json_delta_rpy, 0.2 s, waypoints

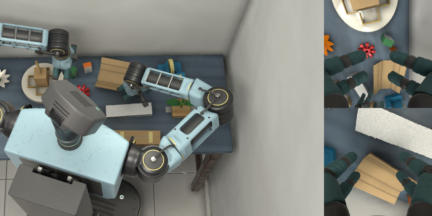R 405 -86 849, 14 3 -99, -67 74 -8, 64, tips 19 -40 131, 19 40 131, -19 40 131, -19 -40 131. L 385 167 925, 8 1 -100, 99 13 8, 30, tips 19 23 109, 19 -23 109, -19 -23 109, -19 23 109. Base. Camera -336 -277 2667, 36 4 -93, 29 -96 7

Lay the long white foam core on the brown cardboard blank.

{"right": {"position": {"x": -12.6, "y": -6.8, "z": 1.5}, "rotation": {"roll": -2.9, "pitch": 2.9, "yaw": 23.4}, "thumb": {"thumb_x": 0.0, "thumb_y": -0.2, "thumb_z": 0.0}, "index": {"index_x": 0.0, "index_y": -0.4, "index_z": 0.0}, "middle": {"middle_x": 0.0, "middle_y": 0.3, "middle_z": 0.0}, "ring": {"ring_x": 0.0, "ring_y": -0.3, "ring_z": 0.0}}, "left": {"position": {"x": -4.2, "y": 30.5, "z": 22.4}, "rotation": {"roll": -0.2, "pitch": 3.8, "yaw": -0.1}, "thumb": {"thumb_x": 0.0, "thumb_y": 0.0, "thumb_z": 0.1}, "index": {"index_x": 0.0, "index_y": -0.2, "index_z": 0.1}, "middle": {"middle_x": 0.0, "middle_y": 0.5, "middle_z": 0.1}, "ring": {"ring_x": 0.0, "ring_y": 0.3, "ring_z": -0.2}}, "base": {"forward": 0.1, "left": 0.0, "turn_left": 0.0}}
